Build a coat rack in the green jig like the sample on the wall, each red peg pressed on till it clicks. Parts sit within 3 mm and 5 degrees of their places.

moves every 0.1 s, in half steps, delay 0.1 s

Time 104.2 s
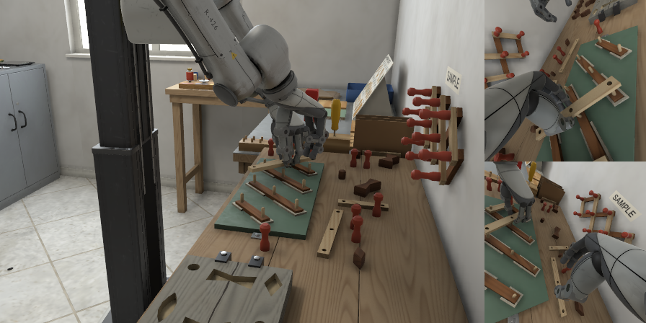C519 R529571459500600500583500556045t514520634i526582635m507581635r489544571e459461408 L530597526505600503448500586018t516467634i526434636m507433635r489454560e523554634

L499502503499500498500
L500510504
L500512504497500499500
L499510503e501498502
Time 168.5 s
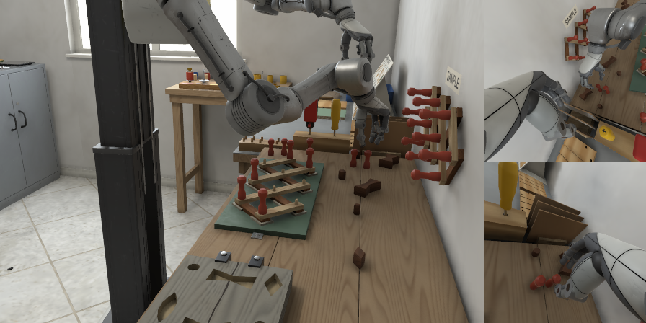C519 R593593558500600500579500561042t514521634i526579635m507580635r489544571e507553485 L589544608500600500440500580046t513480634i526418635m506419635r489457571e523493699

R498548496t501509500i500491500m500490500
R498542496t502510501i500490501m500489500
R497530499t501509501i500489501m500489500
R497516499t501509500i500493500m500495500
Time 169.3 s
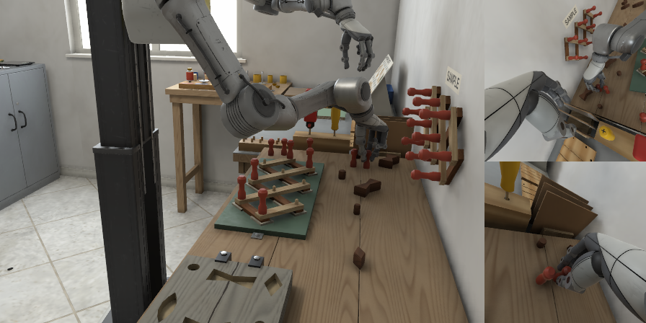C519 R593604557500600500579500561008t516538635i526562636m507562636r489544571e504555487 L589544608500600500440500580046t513480634i526418635m506419635r489457571e523493699

Rt500506498
Rt500504499r500500497
Rt500505498m500496498r500500497
R499496498t500506498r500500497
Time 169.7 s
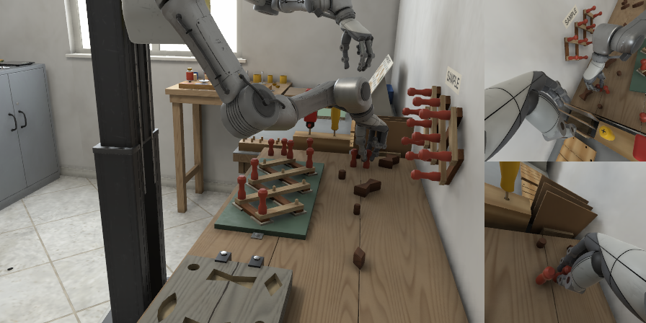C519 R593604557500600500579500561005t517539634i526559635m507561635r489544568e504555487 L589544608500600500440500580046t513480634i526418635m506419635r489457571e523493699

R499484498t500506498m500496499r500500497
R497468499t500506498r500500497
R496448497t500506498r500501497
R491430491t500507498r500501497
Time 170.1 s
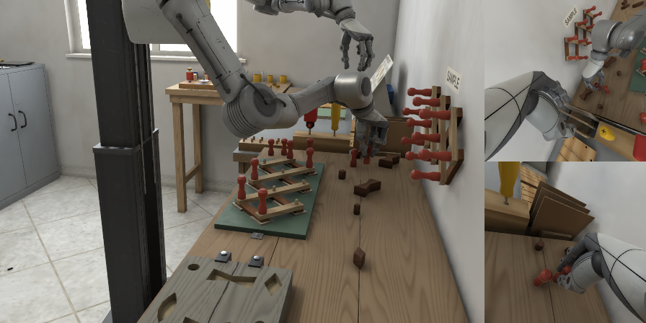C519 R593601557500600500579500561005t517539634i526559635m507561635r489544565e505555487 L589544608500600500440500580046t513480634i526418635m506419635r489457571e523493699

R481416476t500507498i499497499m499496498
R468414458499500498500t500508498i499496499m499495498r500501498
R449432434t500509498
R433458413499500498500t500509498r499501499
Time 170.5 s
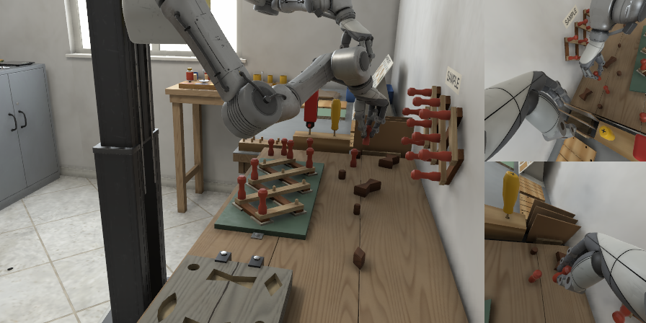C519 R589585553502600500579499561004t517540633i525559635m506561635r489545562e505553480 L589544608500600500440500580046t513480634i526418635m506419635r489457571e523493699

R425486402t500510497i499495498m500495497r499501499
R423504398499500498500t500509497
R423514398t500507498i499496499m500496498
R421516399499500498500t500506498i499497499
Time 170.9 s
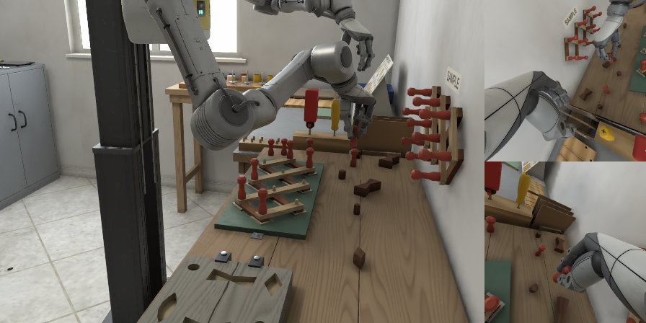C519 R573580531504600499579497561004t517540634i526559635m507561635r488546560e490554463 L589544607500600500440500580046t513480634i526418635m506419635r489457571e522493699

R421514399t500508498m500495498
R424514400499500498500t500507498
R424514400t500507498
R424514400499500498500t499506498m500496499
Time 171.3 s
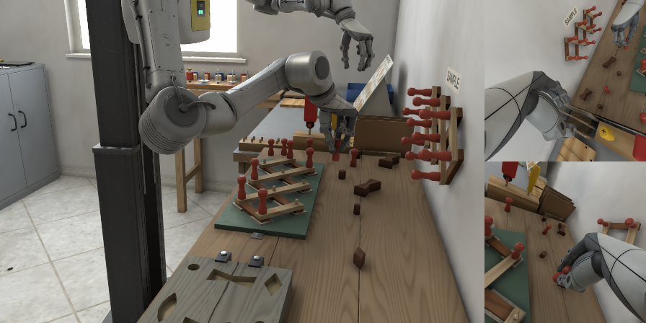C519 R557584509506600499579496561004t517540634i525559635m507561635r488546560e468551446 L589544608500600500440500580046t513480634i526418635m506419635r489457571e522493699

R426514404t499505498i500497499r500500501
R428514407499500498500t499505498i500498499
R434514415t499505499m500497499r501500502
R443514426t499505499
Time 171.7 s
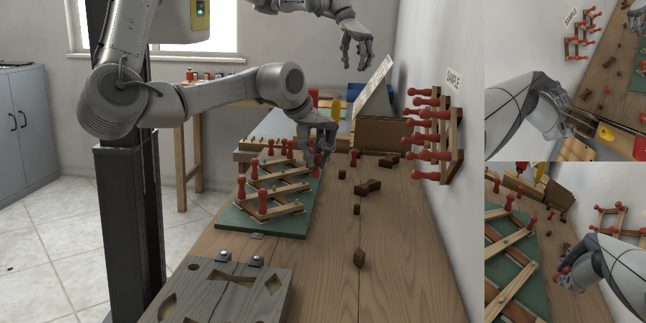C519 R542587489508600499579495561005t517539634i526559635m507561636r488546561e446540432 L589544607500600500440500580046t513480634i526418635m506419635r489457571e523493699

R454514439t499508498i499497500m500495498
R463514452t499507498m499496498r500500499
R473514467t499505498i499498499
R482514478499500498500t499503499i500499499m500497498r500499501
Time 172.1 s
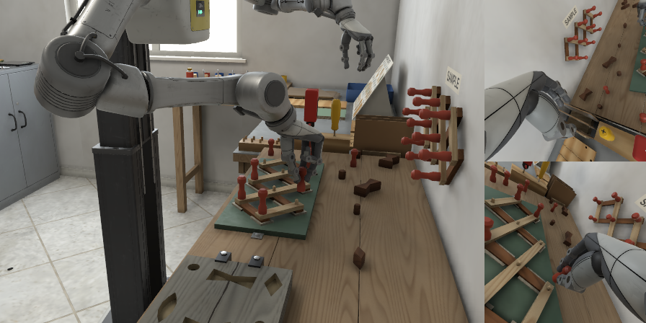C519 R533590477508600499579495561004t517539634i526559636m507561636r489546561e433528425 L589544607500600500440500580046t513480634i526418635m506419635r489457571e523493699

R490510490t499502499m500498499r500499503
Rt499503499r500499503
Rt499506498i499498499m500496498
Rt500509498i499497499m500495498r500500499
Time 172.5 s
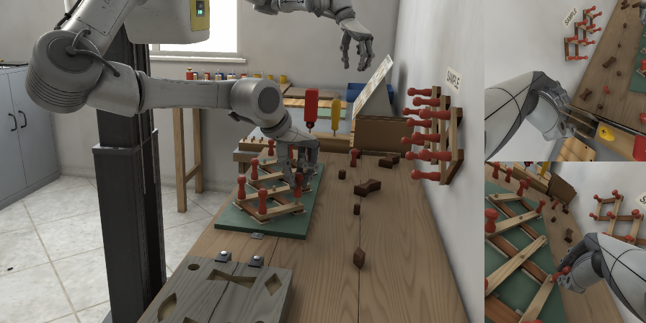C519 R532592474508600499579494561005t517539634i526559635m506561635r489545564e430526424 L589544607500600500440500580046t513480634i526418635m506419635r489457571e523493699

Rt500510497i499496499r500501497
Rt500510497m500494498
R498498501t499508498m500495498
R499498503t499506498i499497499m500496498r500501499
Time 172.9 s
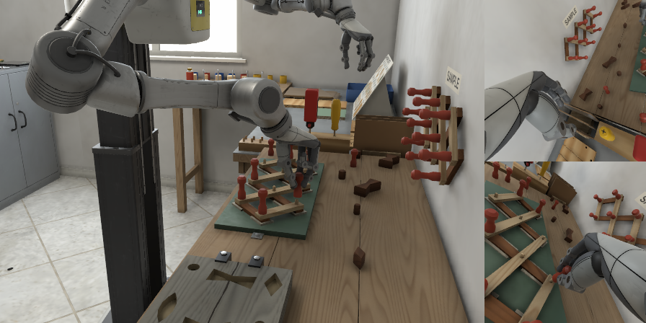C519 R532592475508600499579494561004t517540634i526559635m507561636r489546561e430526424 L589544607500600500440500580046t513480634i526418635m506419635r489457571e523493699

Rt499504498i499498499
Rt499503499i500499500m499497499r500499501
Rt499502499m500498499r500498503
Rt499506498m500497498
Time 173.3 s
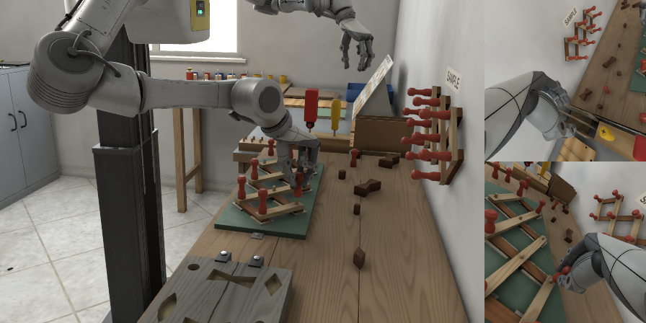C519 R532592475508600499579494561005t517539634i526559635m507561635r489546561e430526424 L589544607500600500440500580046t513480634i526418635m506419635r489457571e523493699

R497500499t499508498i499498499m500496498r500500501
R496504497503500501500t499507498r500501499
R496508497504500500500t499507498i499497499m499495498r500501498
R497508499t499507498r500501498
